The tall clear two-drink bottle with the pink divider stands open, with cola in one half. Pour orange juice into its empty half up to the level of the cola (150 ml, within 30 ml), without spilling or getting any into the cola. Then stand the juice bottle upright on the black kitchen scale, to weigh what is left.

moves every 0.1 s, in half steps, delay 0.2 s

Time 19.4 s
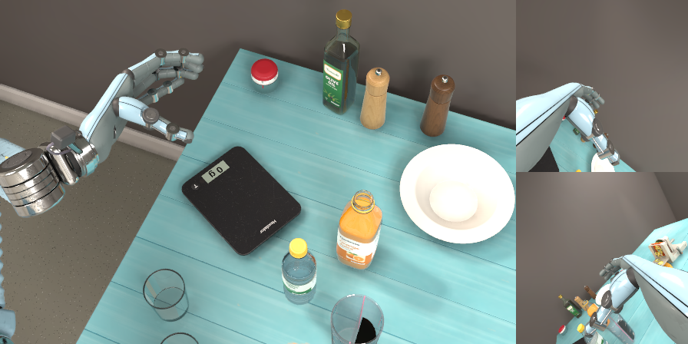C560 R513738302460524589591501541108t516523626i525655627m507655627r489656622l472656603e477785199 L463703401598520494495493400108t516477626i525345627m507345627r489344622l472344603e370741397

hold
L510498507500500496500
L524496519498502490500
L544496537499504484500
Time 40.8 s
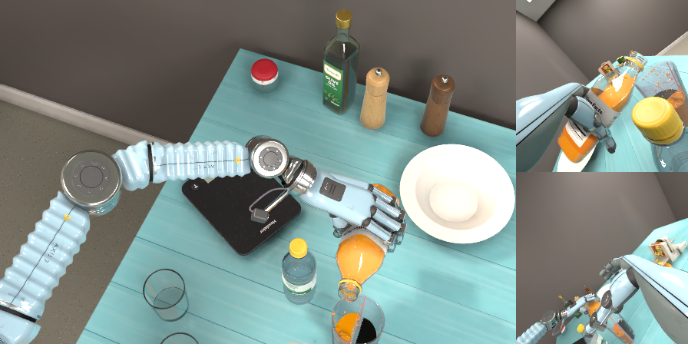C560 R514738302460524589591501541108t516523626i525655627m507655627r489656622l472656603e477785199 L530799389515599493408517535074t516461628i524371627m506369627r489363622l473363607e419746391

hold
hold
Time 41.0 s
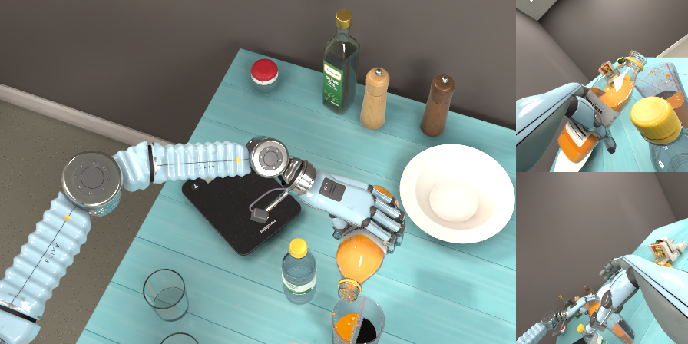C560 R514738302460524589591501541108t516523626i525655627m507655627r489656622l472656603e477785199 L530799389515598491408517535074t516460628i524371627m506369627r489363622l473363607e419747391

hold
hold
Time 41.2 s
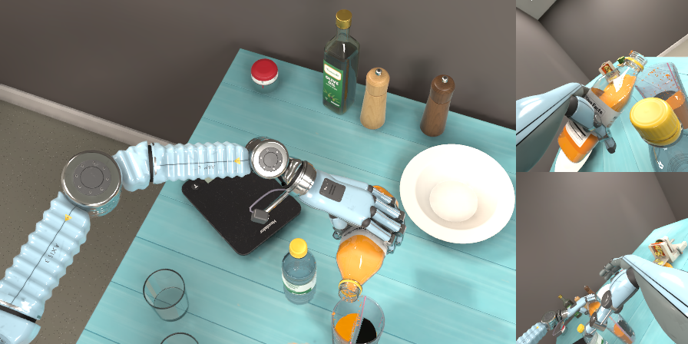C560 R514738302460524589591501541108t516523626i525655627m507655627r489656622l472656603e477785199 L530799389515599491408517534074t516460628i524371627m506369627r489363622l473363607e419747391

hold
hold
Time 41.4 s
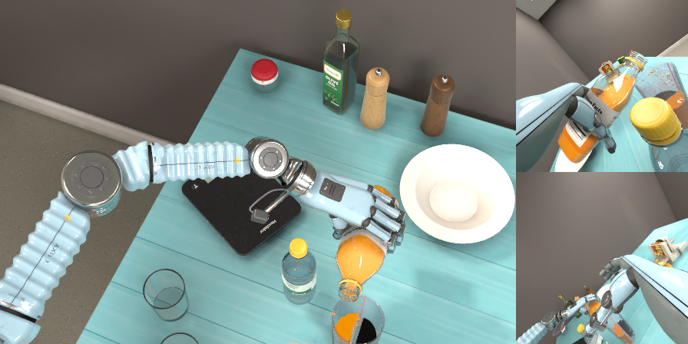C560 R514738302460524589591501541108t516523626i525655627m507655627r489656622l472656603e477785199 L530799389515599492408517534074t516460628i524371627m506369627r489363622l473363607e419747391

hold
hold
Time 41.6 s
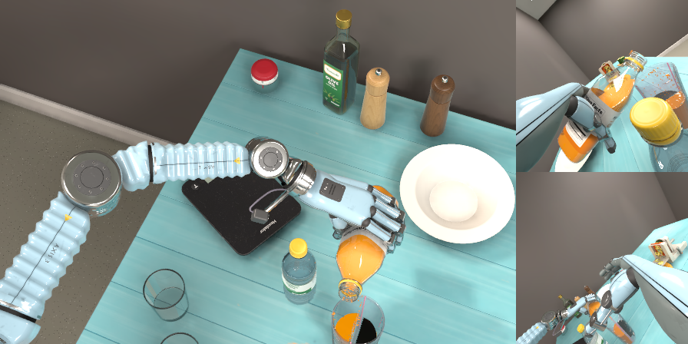C560 R514738302460524589591501541108t516523626i525655627m507655627r489656622l472656603e477785199 L530799389515599492408517534074t516460628i524371627m506369627r489363622l473363607e419747391

hold
hold
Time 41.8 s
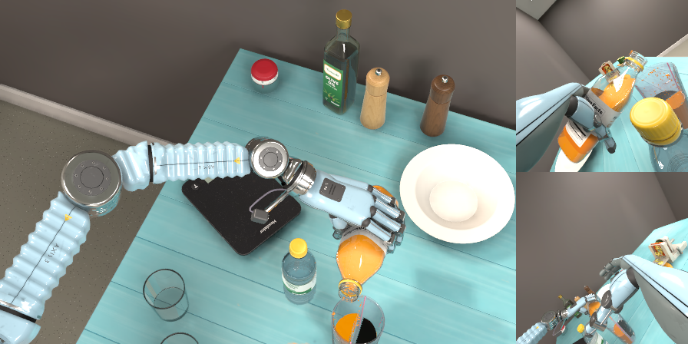C560 R514738302460524589591501541108t516523626i525655627m507655627r489656622l472656603e477785199 L530799389515599492408517534074t516460628i524371627m506369627r489363622l473363607e419747391

hold
hold
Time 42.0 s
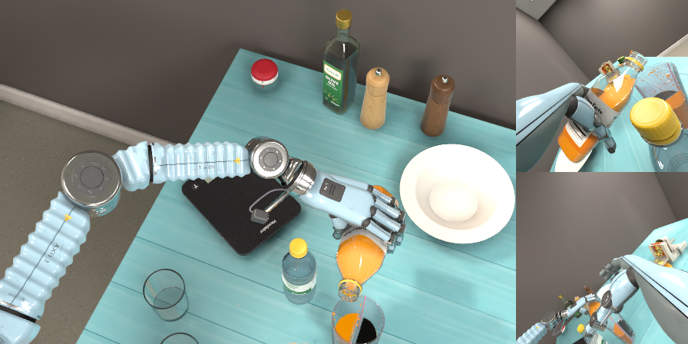C560 R514738302460524589591501541108t516523626i525655627m507655627r489656622l472656603e477785199 L530799389515599492408517534074t516460628i524371627m506369627r489363622l473363607e419747391

hold
hold
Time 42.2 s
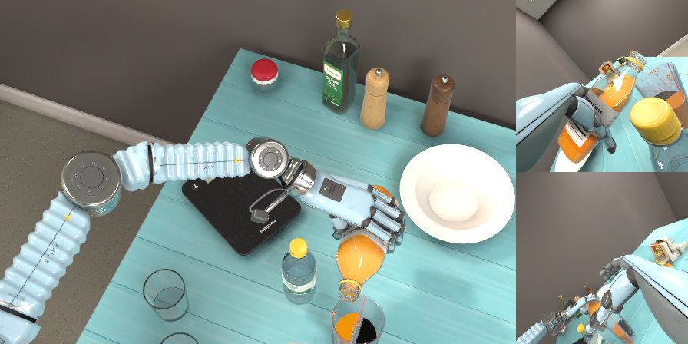C560 R514738302460524589591501541108t516523626i525655627m507655627r489656622l472656603e477785199 L530799389515599492408517534074t516460628i524371627m506369627r489363622l473363607e419747391

hold
L498494499500500500500
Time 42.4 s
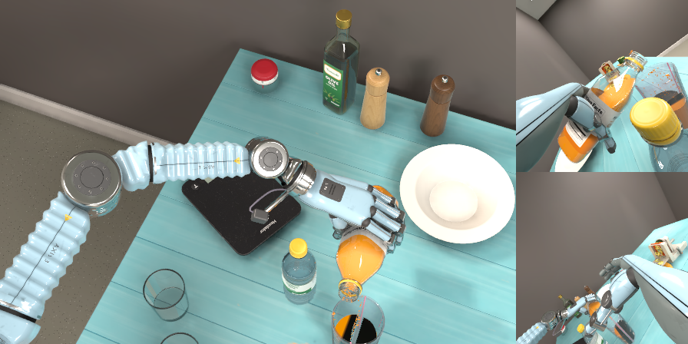C560 R514738302460524589591501541108t516523626i525655627m507655627r489656622l472656603e477785199 L530799389515599492408517534074t516460628i524371627m506369627r489363622l473363607e419747391

L499490497494500503500
L497486496486500506500
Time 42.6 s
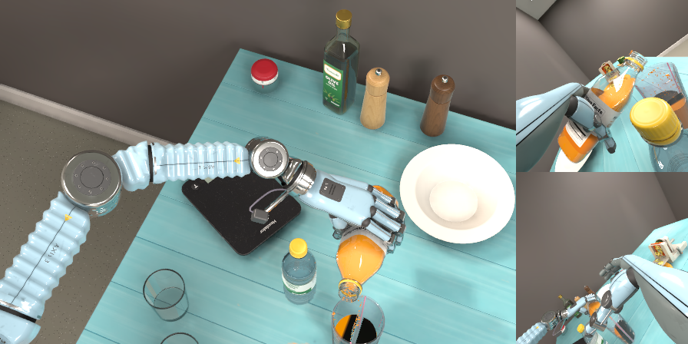C560 R514738302460524589591501541108t516523626i525655627m507655627r489656622l472656603e477785199 L530799389515599492408517534074t516460628i524371627m506369627r489363622l473363607e419747391

L494484503477500506500
L489486512472496506500
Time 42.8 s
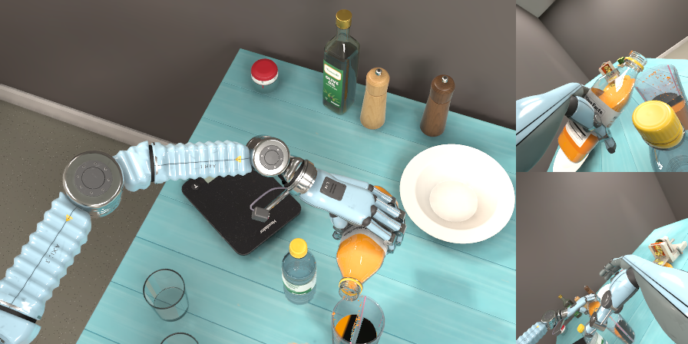C560 R514738302460524589591501541108t516523626i525655627m507655627r489656622l472656603e477785199 L530798388513598488407516534074t516460628i524371627m506369627r489363622l473363607e419747391

L483488527471492503500
L478492542472488501500
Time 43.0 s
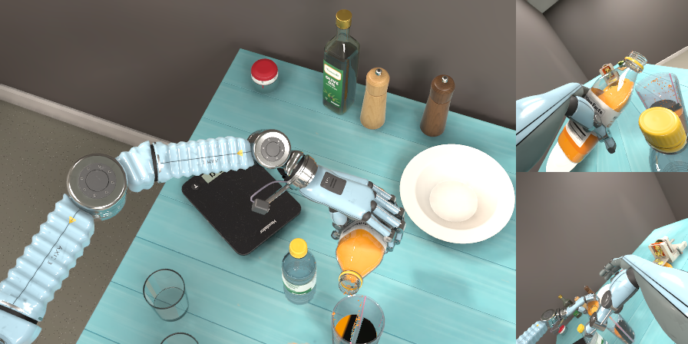C560 R514738302460524589591501541108t516523626i525655627m507655627r489656622l472656603e477785199 L529797389511597478407517532074t516460628i524371627m506369627r489363622l473363607e421748390

L473496547470488500500
L467498546470488500500
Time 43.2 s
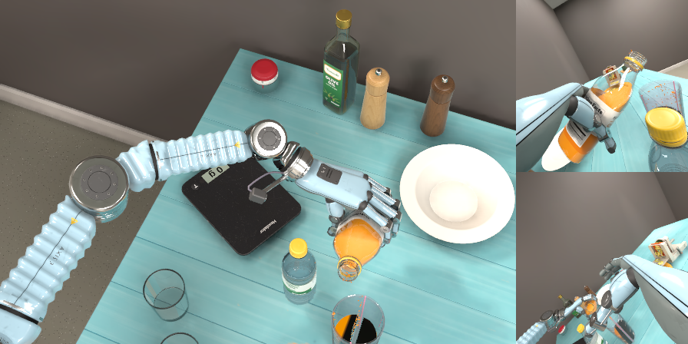C560 R514738302460524589591501541108t516523626i525655627m507655627r489656622l472656603e477785199 L527796392510594468405519526074t516460628i524371627m506369627r489363622l473363607e421750391

L461500543472488501500
L458500541472488501500
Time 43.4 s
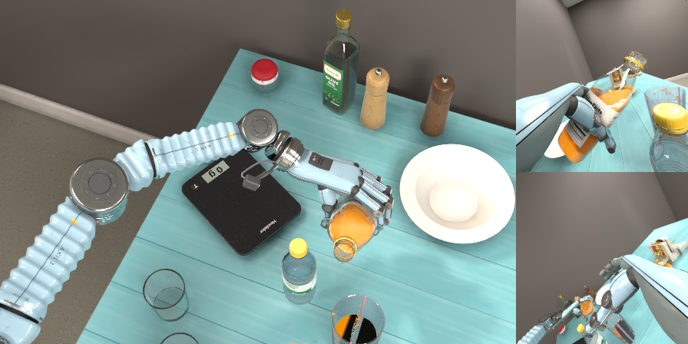C560 R514738302460524589591501541108t516523626i525655627m507655627r489656622l472656603e477785199 L524796397512590457404522519074t516460628i524371627m506369627r489363622l473363607e420753391

L454504539472488501500
L452506536471488503500
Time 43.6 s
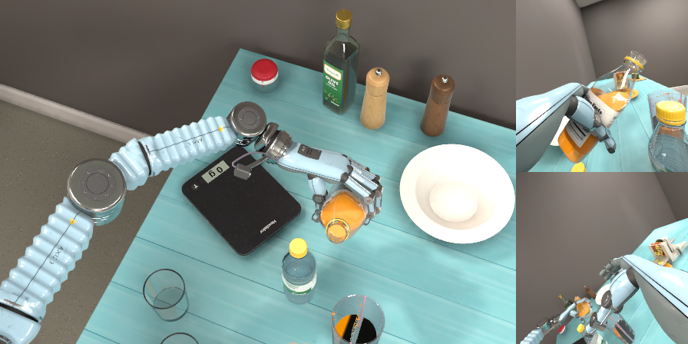C560 R514738302460524589591501541108t516523626i525655627m507655627r489656622l472656603e477785199 L520797401513585448403523512074t516460628i524371627m506369627r489363622l473363607e418756392

L447506536471488503500
L444506534470488500500
